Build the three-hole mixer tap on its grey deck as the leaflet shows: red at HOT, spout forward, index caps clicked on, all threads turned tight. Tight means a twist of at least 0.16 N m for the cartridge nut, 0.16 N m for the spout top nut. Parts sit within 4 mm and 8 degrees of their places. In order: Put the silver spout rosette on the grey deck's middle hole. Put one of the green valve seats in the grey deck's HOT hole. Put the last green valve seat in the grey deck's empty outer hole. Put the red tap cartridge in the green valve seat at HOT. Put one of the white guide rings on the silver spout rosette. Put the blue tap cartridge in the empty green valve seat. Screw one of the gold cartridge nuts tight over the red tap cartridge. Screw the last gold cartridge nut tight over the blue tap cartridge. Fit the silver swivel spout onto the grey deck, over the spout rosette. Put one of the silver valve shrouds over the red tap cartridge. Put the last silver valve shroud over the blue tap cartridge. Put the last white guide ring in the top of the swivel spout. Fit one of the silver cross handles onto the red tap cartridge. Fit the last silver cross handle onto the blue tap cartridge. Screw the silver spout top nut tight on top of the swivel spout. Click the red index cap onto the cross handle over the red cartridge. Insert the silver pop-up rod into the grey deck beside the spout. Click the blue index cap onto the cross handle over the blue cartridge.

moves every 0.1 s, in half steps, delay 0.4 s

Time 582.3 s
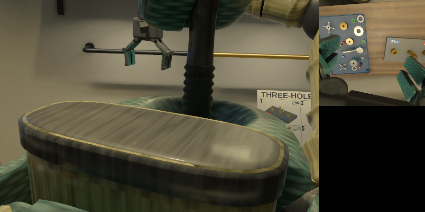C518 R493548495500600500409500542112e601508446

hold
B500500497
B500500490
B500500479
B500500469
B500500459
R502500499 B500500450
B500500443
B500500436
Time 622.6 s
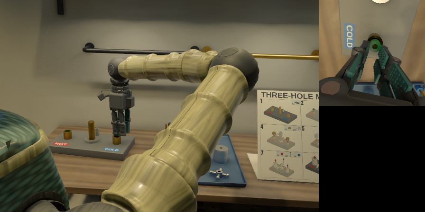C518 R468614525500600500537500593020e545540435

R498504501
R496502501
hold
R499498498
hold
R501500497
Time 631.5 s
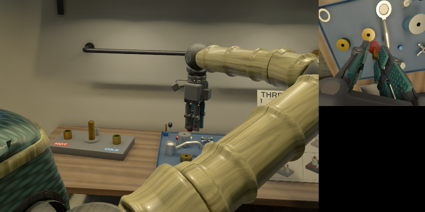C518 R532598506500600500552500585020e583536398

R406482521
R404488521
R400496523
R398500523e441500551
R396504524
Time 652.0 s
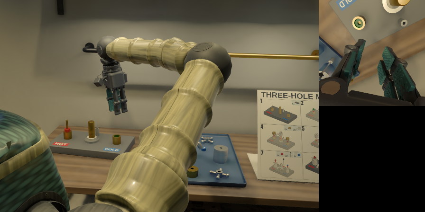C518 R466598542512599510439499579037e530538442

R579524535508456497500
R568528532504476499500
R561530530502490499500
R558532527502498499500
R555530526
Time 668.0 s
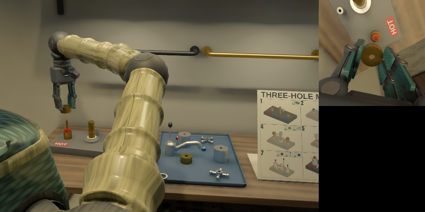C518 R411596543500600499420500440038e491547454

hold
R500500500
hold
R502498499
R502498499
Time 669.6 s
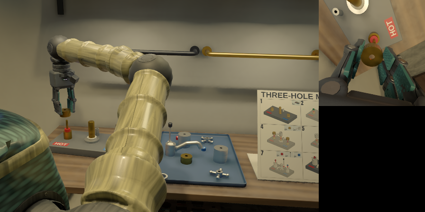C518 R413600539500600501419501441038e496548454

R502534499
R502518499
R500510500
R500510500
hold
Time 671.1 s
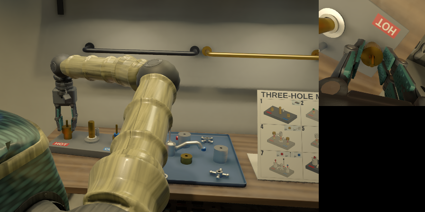C518 R414615537500600500400500503038e501551454

R500502500500606500500
R500502500500606500500
R500502500500606500500e487474494
R500502500500604500500
R500502500500604500500
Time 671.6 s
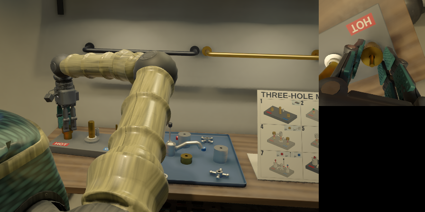C518 R414615537500600500447500585038e499545453

R500502500500606500500
R500502500500606500500e479470492
R500502500500604500500
R500502500500604500500
R500502500500608500500
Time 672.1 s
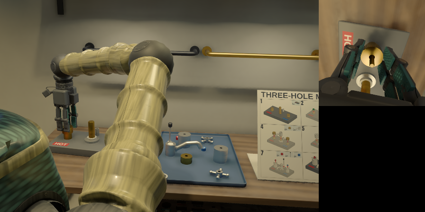C518 R414615537500600500542500591038e496538451

R500502500500610500500e473470490
R501502502498610501500
R501502502498608501500
R503502501499608498500e466468486
R503502501499610498500
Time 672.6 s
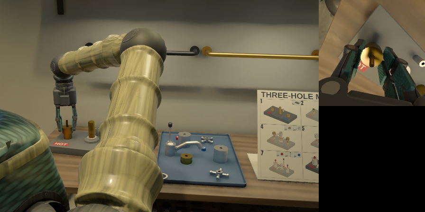C518 R414615537500600500599500512038e491531448

R500504500499612498500
R502504499499616498500e454468482
R503504501499616498500
R503504501499610496500
R503504501499600496500
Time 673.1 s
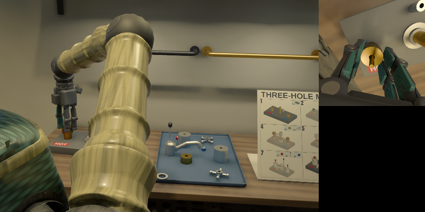C518 R414615537499600500561500421038e483523445

R503502501499594498500e479492492
R503502501499580498500e505506503
R503502501499568498500e522514510
R503502501500546500500e522512510
R503502501500520500500
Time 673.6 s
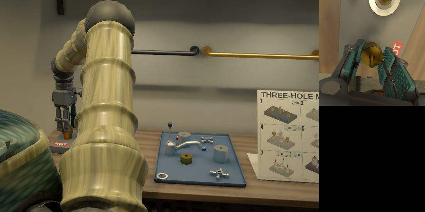C518 R414615537499600500465500406038e472515440

hold
hold
R502504499500498500517
hold
hold
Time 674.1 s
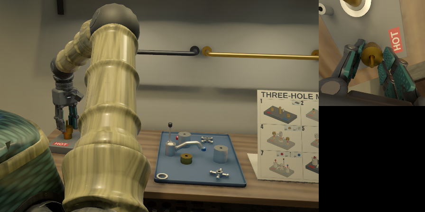C518 R414615537500600500428500430038e475517441

hold
R496496499500492500500e510508505
R496496499500470500500e532522515
R500498500500444500500
R500498500500418500500
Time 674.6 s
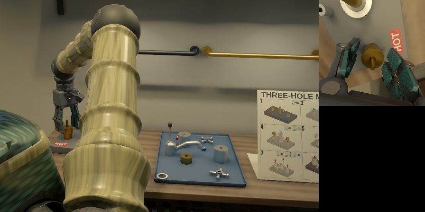C518 R415616537500600500428500430055e475517441

R499496498500402500500
R499498498500396500500
R502500499500394500500
R503500501500392500500
R500500500500394500500
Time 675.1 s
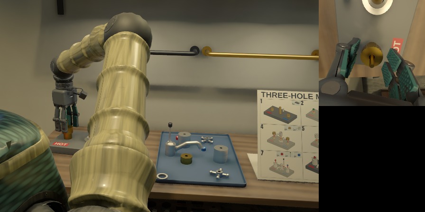C518 R414615537500600500470500405055e482522444

R500500500500394500500
R500500500500394500500
R500500500500394500500
R500500500500396500500
R499500498500394500500
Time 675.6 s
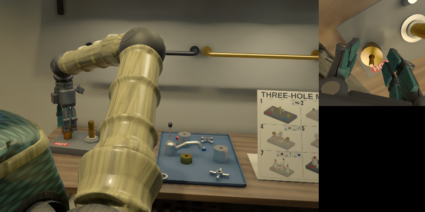C518 R414615537500600500564500423055e490530448

R498500501500394500500e513524506
R500500500500394500500
R500500500500394500500
R500500500500394500500
R500500500500394500500
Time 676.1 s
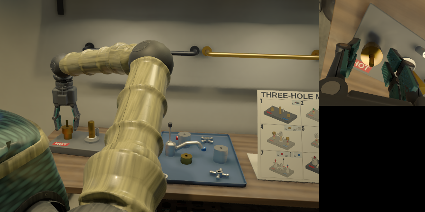C518 R414615537500600500599500514055e496538451

R500500500500394500500
R499500498500396500500
R500500500500396500500
R500502500500398500500
R500502500500400500500
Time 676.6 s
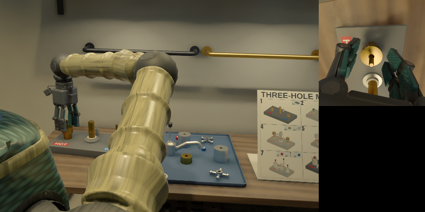C518 R414615537500600500541500591055e499545453

R500502500500402500500
R499502498500416500500
R500502500500438500476
R500500500500466500500
hold
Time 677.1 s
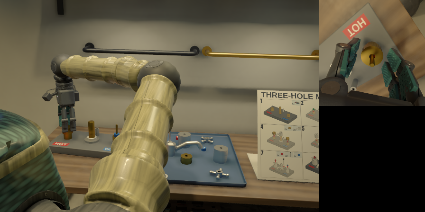C518 R415615537500600500449500586055e501551454

hold
hold
hold
R500500500500504500492
R500500500500526500500
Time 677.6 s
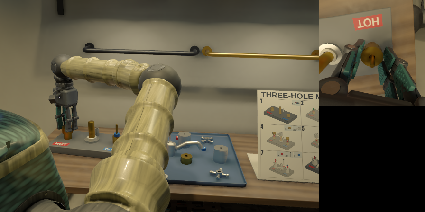C518 R414615537500600500420500560038e502554455

R499502498500554500500e494476496
R499502498500580500500
R500502500499596498500e489470493
R500502500499604498500
R500502500500604500500
R500502500500604500500
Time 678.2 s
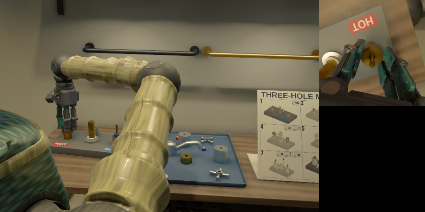C518 R414615537500600500439500579038e501552454

R500502500499604498500
R500502500498604501500
R500502500498604501500e485472492
R500502500500604500500
R500502500500606500500
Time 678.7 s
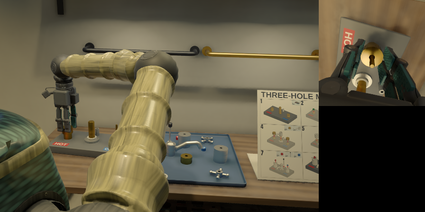C518 R414615537500600500532500595038e499545453

R500502500500606500500
R500502500499604498500
R500502500500604500500
R500502500500606500500
R500502500500608500500
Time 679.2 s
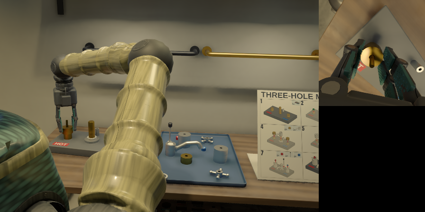C518 R414615537500600500597500525038e496538451

R500502500500610500500e473468488
R500502500500610500500
R500502500499610498500
R502502499499610498500
R502502499500600500500e479482494
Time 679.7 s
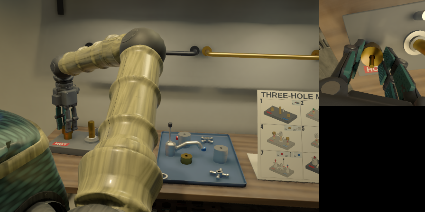C518 R414615537500600500574500432038e491530448

R502502499500580500500e501500502
R502502499500554500500
R502502499500524500500e503506503
hold
hold
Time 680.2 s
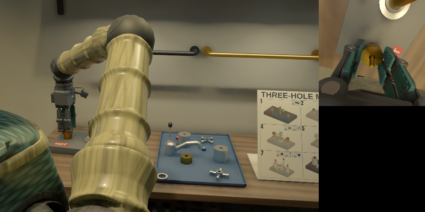C518 R414615537500600500485500401038e484523445

hold
R500502500499500498517
hold
R500502500500498500500
hold
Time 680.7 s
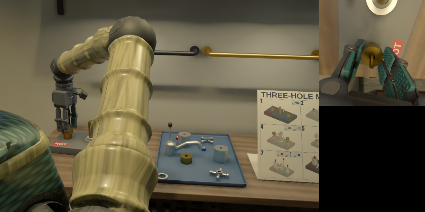C518 R414615537500600501468500405038e484524445

R499496498500484500500
R497496499500460500500
R497498499500432500500e535538518
R500498500500408500500e551558525
R503498501500396500500
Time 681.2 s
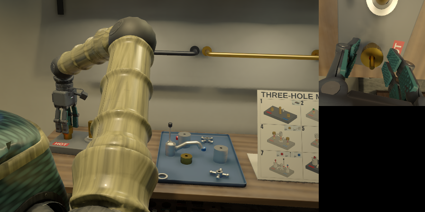C518 R414616537500600500469500405055e484524445

R501498502500396500500
R499498498500394500500
R502500499500394500500
R502500499500396500500
R500500500500396500500
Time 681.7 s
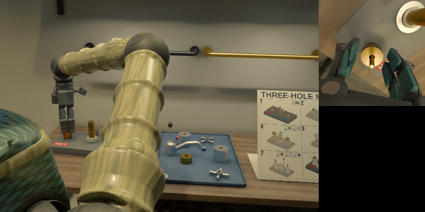C518 R414615537500600500544500410055e493533449

R498500501500396500500
R500502500500396500500
R500500500500396500500
R499500498500396500500
R499500498500394500500
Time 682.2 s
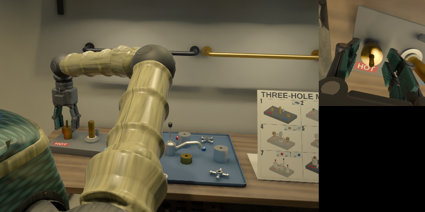C518 R414615537500600500599500488055e497541452

R500500500500394500500
R500500500500394500500
R498500501500394500500
R500500500500396500500
R500500500500398500500
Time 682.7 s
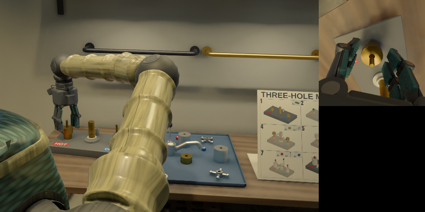C518 R414615537500600500565500576055e500548453

R500502500500396500500
R500502500500396500500
R500502500500408500500
R500502500500428500476
R499500498500456500500
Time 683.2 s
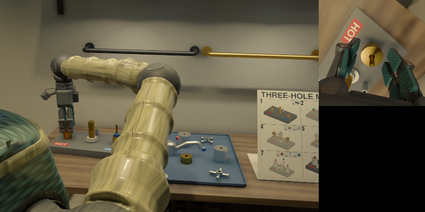C518 R414615537500600500472500596055e501553455

hold
hold
hold
R500500500500522500500
R500502500500548500500
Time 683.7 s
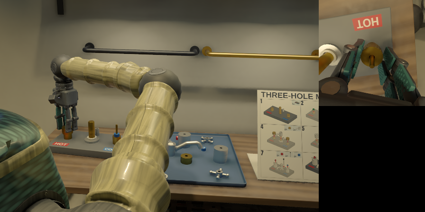C518 R414616537500600500420500560039e502557455

R500502500500574500500e492474496
R500502500500594500500
R500502500500604500500
R500502500500604500500
R500502500500604500500
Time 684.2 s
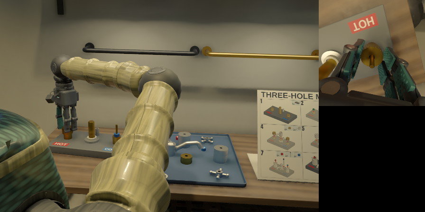C518 R414616537500600500436500577039e502556455

R500502500499606498500
R500502500499604498500
R500502500500604500500
R500502500500606500500
R500502500500606500500e487470494
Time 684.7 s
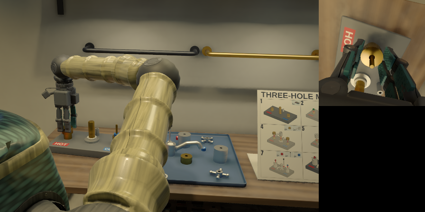C518 R414616537500600500528500596039e500550454

R500502500500604500500
R500502500500606500500
R500502500500604500490
R500502500500604500500
R500502500500606500500
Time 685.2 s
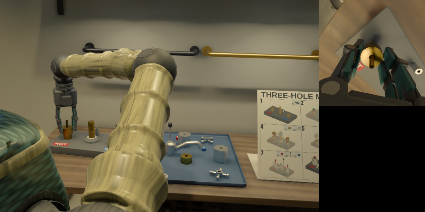C518 R414616537500600500596500529039e498543452

R500502500500606500500
R500502500500608500500
R500502500500610500500
R500502500500610500500e473468488
R500502500500602500500
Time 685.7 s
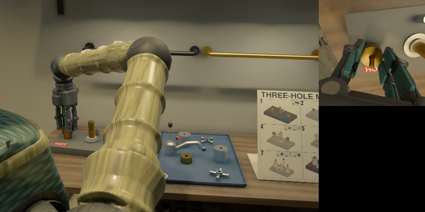C518 R414616537500600500577500436039e494536450

R500502500499586498500
R500502500499564498500
R502502499500532500500
R502502499500508500500
hold
